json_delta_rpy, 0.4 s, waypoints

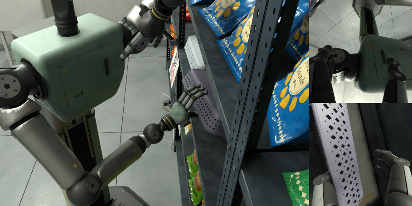R 328 350 1074, 27 89 35, -11 -33 94, 66, tips 0 -44 145, 23 40 147, 0 40 147, -23 40 147. L 186 163 1313, -54 -10 -84, 14 -99 3, 126, tips 0 76 145, 23 -74 147, 0 -74 147, -23 -74 147. Camera 821 -410 1760, -55 56 -62, 72 69 -2

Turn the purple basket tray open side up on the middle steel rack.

{"right": {"position": {"x": 3.6, "y": -37.7, "z": 6.9}, "rotation": {"roll": 0.8, "pitch": -0.3, "yaw": -5.0}, "grip": 0.38, "thumb": {"thumb_x": 0.0, "thumb_y": 13.8, "thumb_z": -1.6}, "index": {"index_x": 0.0, "index_y": -6.8, "index_z": -0.9}, "middle": {"middle_x": 0.0, "middle_y": -6.8, "middle_z": -0.9}, "ring": {"ring_x": 0.0, "ring_y": -6.8, "ring_z": -0.9}}, "left": {"position": {"x": 0.1, "y": -0.1, "z": 0.1}}}
